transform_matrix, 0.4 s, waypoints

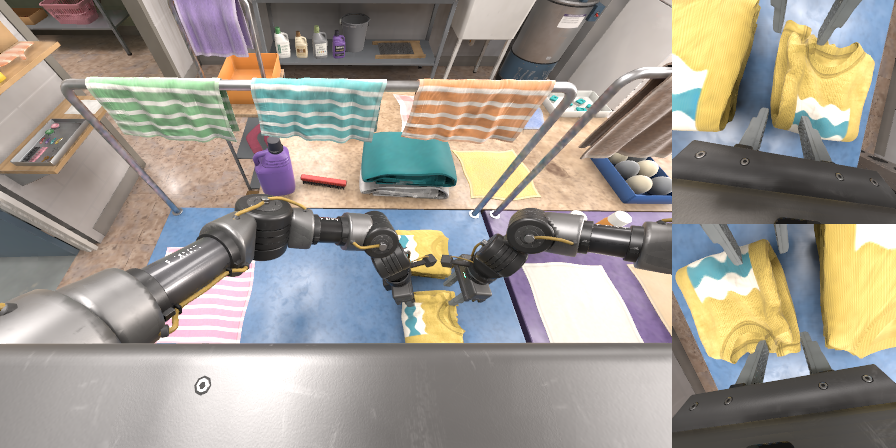R 334 -327 912, -10 18 -98, 99 -1 -11, 45. L 331 -208 904, -13 -41 -90, -99 1 13, 43. Base. Head 0 58. Camera 119 0 1626, 53 0 -85, 0 -100 0
right matrix: 0.029 0.994 -0.102 0.334 0.984 -0.011 0.175 -0.327 0.173 -0.106 -0.979 0.912; gripper: 0.045
left matrix: 0.042 -0.991 -0.125 0.331 -0.912 0.013 -0.410 -0.208 0.408 0.132 -0.903 0.904; gripper: 0.043
base: 0.000 0.000 0.000
head: -0.001 1.013

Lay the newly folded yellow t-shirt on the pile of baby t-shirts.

right matrix: 0.035 0.990 -0.136 0.335 0.985 -0.011 0.174 -0.323 0.171 -0.140 -0.975 0.888
left matrix: 0.053 -0.990 -0.130 0.331 -0.912 0.005 -0.411 -0.212 0.407 0.140 -0.902 0.887
